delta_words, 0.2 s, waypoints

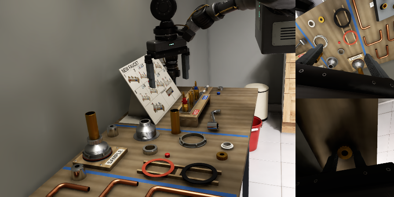R 103 540 1691, -1 100 1, 38 0 92, 36. L 41 237 837, 0 100 0, -86 0 -50, 110. Base. Camera 553, -3 33 94, 99 10 0

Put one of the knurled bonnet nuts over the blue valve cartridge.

R right 1 up 22 near 2 ccw 1 close 36 L right 0 B500500500
